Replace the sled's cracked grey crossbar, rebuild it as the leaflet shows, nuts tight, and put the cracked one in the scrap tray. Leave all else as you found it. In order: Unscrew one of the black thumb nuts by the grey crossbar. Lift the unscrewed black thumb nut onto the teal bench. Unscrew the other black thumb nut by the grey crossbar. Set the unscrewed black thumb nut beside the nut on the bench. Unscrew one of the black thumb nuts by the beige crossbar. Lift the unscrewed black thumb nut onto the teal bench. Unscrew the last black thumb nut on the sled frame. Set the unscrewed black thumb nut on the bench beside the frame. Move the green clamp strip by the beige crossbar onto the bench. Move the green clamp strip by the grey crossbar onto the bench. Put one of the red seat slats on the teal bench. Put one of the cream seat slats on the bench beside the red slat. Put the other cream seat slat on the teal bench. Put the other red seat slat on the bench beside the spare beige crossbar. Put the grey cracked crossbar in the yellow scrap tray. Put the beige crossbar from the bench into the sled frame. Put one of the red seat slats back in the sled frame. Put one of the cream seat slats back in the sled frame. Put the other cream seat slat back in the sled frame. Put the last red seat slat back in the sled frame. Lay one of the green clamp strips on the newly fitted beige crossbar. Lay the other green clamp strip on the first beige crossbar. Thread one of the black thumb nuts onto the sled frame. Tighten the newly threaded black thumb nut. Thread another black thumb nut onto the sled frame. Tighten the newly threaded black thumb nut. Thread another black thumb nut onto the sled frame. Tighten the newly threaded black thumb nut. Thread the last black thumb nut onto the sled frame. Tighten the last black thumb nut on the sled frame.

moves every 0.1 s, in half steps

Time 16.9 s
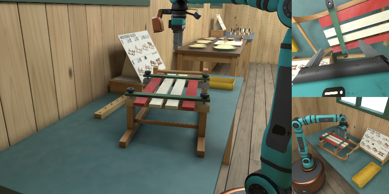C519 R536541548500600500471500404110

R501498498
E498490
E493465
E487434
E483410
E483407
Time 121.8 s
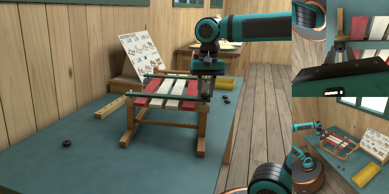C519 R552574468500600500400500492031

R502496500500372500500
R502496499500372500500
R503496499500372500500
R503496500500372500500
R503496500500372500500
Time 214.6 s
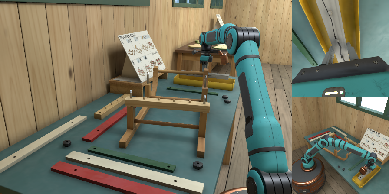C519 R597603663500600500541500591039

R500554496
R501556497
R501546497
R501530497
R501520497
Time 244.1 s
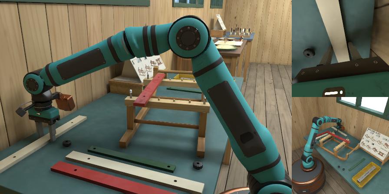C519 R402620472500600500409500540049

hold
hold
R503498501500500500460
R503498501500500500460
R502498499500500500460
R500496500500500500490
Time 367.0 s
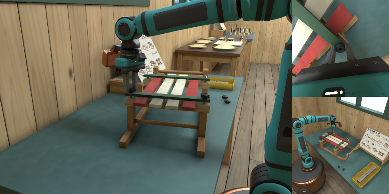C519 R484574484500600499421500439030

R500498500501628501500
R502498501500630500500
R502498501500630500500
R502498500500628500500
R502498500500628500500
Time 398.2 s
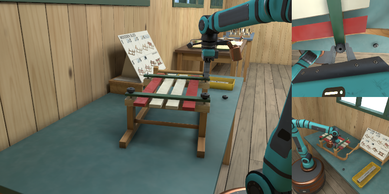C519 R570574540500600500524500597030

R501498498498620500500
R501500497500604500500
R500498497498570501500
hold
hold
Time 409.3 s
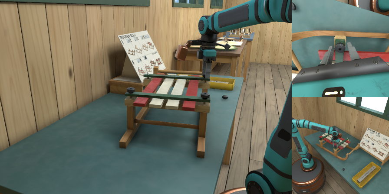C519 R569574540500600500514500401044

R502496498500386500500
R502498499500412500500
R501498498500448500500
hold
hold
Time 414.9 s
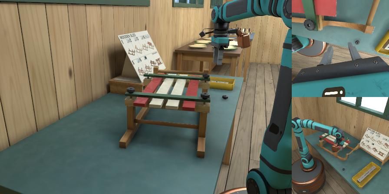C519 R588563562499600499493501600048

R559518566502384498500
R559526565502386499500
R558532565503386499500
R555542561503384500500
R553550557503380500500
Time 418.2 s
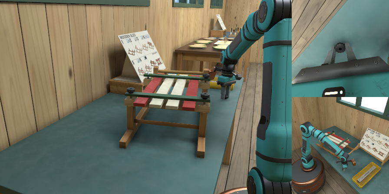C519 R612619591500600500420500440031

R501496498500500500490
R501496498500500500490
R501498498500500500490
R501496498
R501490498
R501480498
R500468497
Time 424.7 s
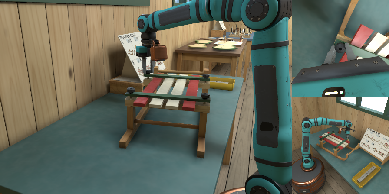C519 R502574557500600500593500537031

R503500499500598500500
R502500498500616500500
R502500498500624500500
R502500498500628500500
R502500499500628500500
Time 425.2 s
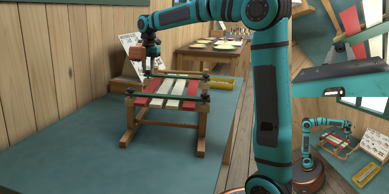C519 R501574557500600500586500449030

R503500498500628500500
R503500497500628500500
R504500498500628500500
R503500497500628500500
R503500497500628500500
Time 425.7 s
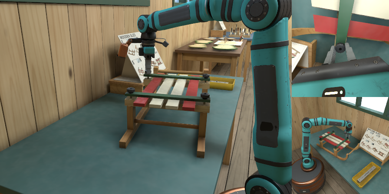C519 R501574557500600500502500400030

R504500496500628500500
R504500497500628500500
R503500497500628500500
R502500496500628500500
R501500496500628500500
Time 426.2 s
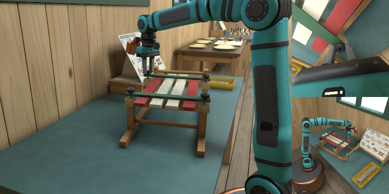C519 R501574557500600500416500445030

R503500495500628500500
R501500496500628500500
R503500496500628500500
R502500496500628500500
R501500496500628500500
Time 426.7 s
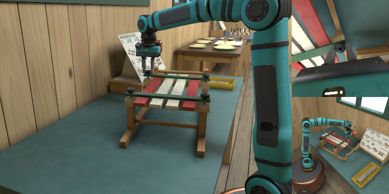C519 R502574557500600500409500542030

R500500496500628500500
R500500497500628500500
R500500497500628500500
R499500497500628500500
R501500498499628502500
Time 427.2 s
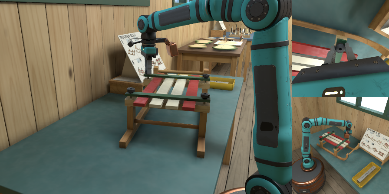C519 R502574557500600500487500599030

R500500498500618502500
R500500498500606500500
R499500498500572500500
hold
hold
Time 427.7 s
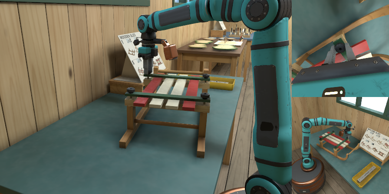C519 R502574557500600500555500584030

hold
hold
R501500497500500500514
hold
R501498497
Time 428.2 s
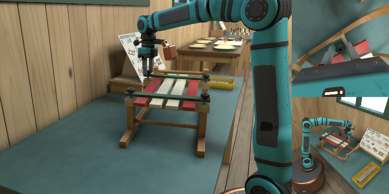C519 R501575557500600500555500583044

hold
R502496499501488502500
R502496499501458502500
R502496499500422500500
R501496497500394500500
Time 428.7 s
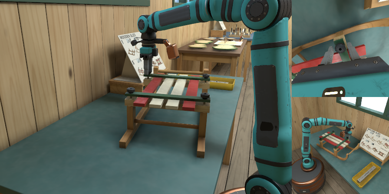C519 R502574557500600500527500596044

R501498497500380500500
R502498498502374500500
R502496496502372500500
R501496496502370500500
R502496496500370500500
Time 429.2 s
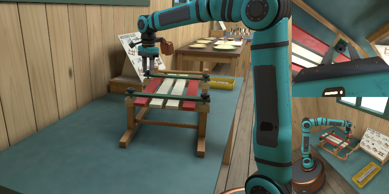C519 R502574557500600500433500574044

R501498498500372500500
R501496499501372501500
R501496497501372502500
R503496497501372502500
R502496498500372500500
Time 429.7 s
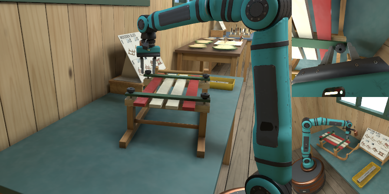C519 R502574557500600500402500482044

R502496498500372500500
R501496498502372501500
R501498498501370503500
R501498498499370502500
R502498499500372500500
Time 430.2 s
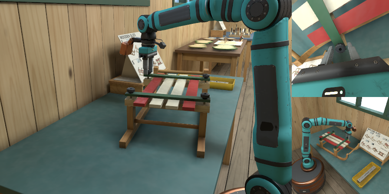C519 R502574557500600500464500407044

R501496497500372500500
R501496498500372500500
R502496498500372500500
R502496498500372500500
R501496496500376500500
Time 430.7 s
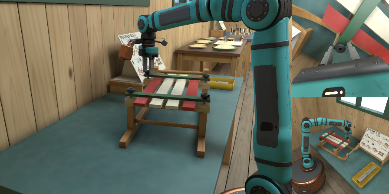C519 R502574557500600500560500420044

R502496497500386500500
R501498499500410500500
R502498499500448500500
hold
R501496497499496498500
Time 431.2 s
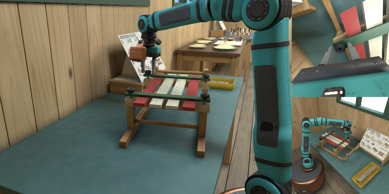C519 R502574557500600500592501460044

hold
hold
hold
R501498497500500500460
R501498497501500502460
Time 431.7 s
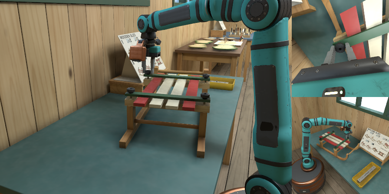C519 R502574557500600500592500460030

R501498497501500502468
hold
R501498497500512500500
R501498497500544500500
R501498497500578500500
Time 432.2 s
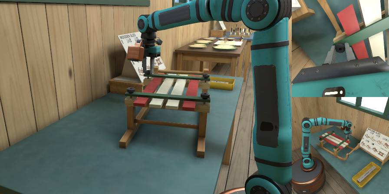C519 R502574557500600500584500446029

R501498497500606500500
R500498497500620500500
R503498497500626500500
R502498497500628500500
R501498496500628500500
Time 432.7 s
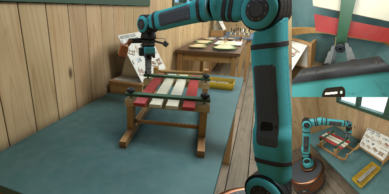C519 R502574557500600500505500400029

R503498496500628500500
R502498498500628500500
R501498498500630500500
R501498497500630500500
R502498496500628500500
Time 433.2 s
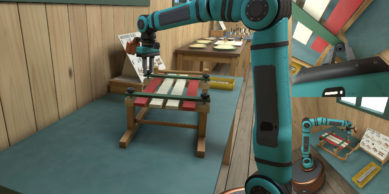C519 R502574557500600500417500444029

R503498497500628500500
R502498496500628500500
R501498496500630500500
R502498498500628500500
R502500498500628500500
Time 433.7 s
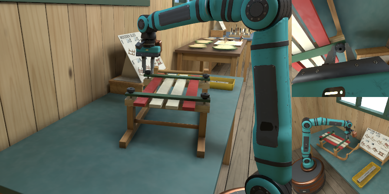C519 R502574557500600500409500541029

R501500497500628500500
R501500497500630500500
R500500497500630500500
R502500497500628500500
R502500496500628500500
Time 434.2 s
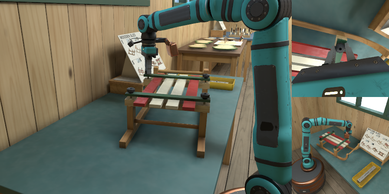C519 R502574557500600500487500599029

R501500496500624500500
R502500498500614500500
R502500498500590500500
R501500497500552500500
R501500497500522500500
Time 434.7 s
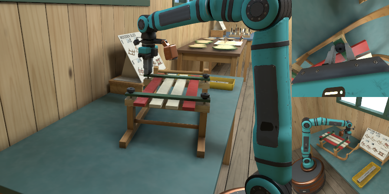C519 R502574557500600500554500584029

hold
hold
hold
R501500497500498500515
hold
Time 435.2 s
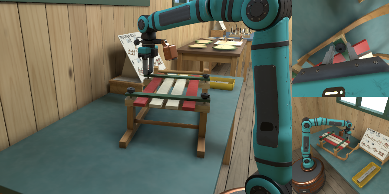C519 R502574557500600500556500583039

hold
hold
R503496498500488500500
R503496498500458500500
R502496499500422500500
R501496497500394500500
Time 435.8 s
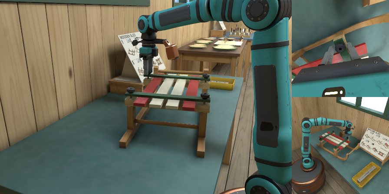C519 R502574557500600500542500591044

R501498497500380500500
R502498498502374500500
R502496498502372500500
R500496498502370500500
R502496496500370500500
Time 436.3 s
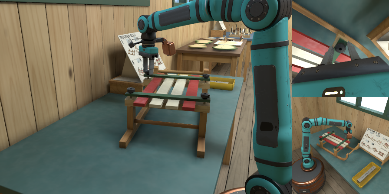C519 R502574557500600500441500581044

R500498497500372500500
R500498497501372501500
R501496497501372502500
R503496497501372502500
R502496498500372500500
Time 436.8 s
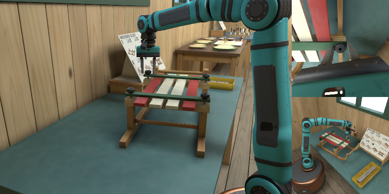C519 R502574557500600500400500502044

R502498498502372500500
R501496498502370501500
R502496496499370502500
R501496498499372502500
R502498499500372500500
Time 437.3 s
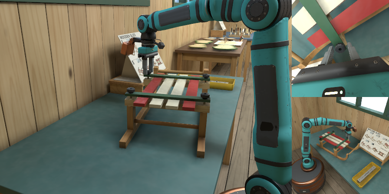C519 R502574557500600500455500411044

R502498499500372500500
R501496498500372500500
R502496498500372500500
R502496498500372500500
R501498498500376500500
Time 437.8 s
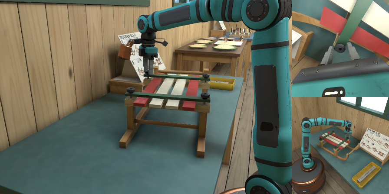C519 R502574557500600501552500415044

R501498498500386500500
R500498497500410500500
R500496497499448498500
hold
R502498499500496500500
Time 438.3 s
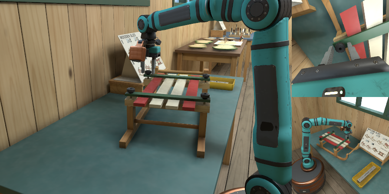C519 R502574557500600500592500460044

hold
hold
R501496497
hold
hold
R501496497
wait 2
R501496497500500500460
